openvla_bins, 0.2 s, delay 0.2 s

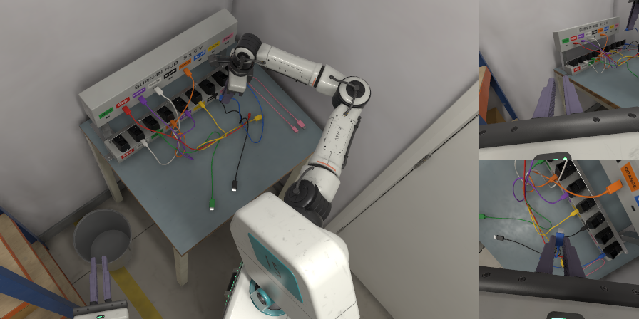R -43 -199 1480, -26 38 89, 4 -91 41, 16. L -375 275 1249, -20 -83 52, 97 -11 20, 16. Base. Camera 2254, 10 -39 -91

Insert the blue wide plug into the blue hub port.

118 104 137 124 147 180 0 128 128 128 128 128 128 33 128 128 128
